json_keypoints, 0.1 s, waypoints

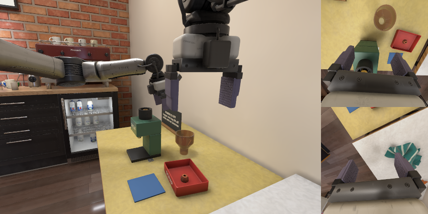R 500 64 324, 2 3 -100, 98 -19 1, 94. L 593 443 235, 22 -1 -97, -8 -100 -1, 94. Camera 330 -160 375, 37 90 -23, 92 -38 1
{"right": {"points": [498.2, 60.3, 443.9, 444.1, 74.6, 323.5, 556.1, 53.2, 324.5]}, "left": {"points": [565.8, 444.1, 352.0, 588.1, 385.9, 234.7, 597.2, 499.5, 235.4]}}

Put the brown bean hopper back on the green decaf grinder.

{"right": {"points": [498.3, 60.1, 443.9, 444.1, 74.5, 323.5, 556.1, 53.1, 324.5]}, "left": {"points": [576.1, 430.9, 333.6, 618.4, 380.3, 218.3, 602.0, 493.1, 219.2]}}
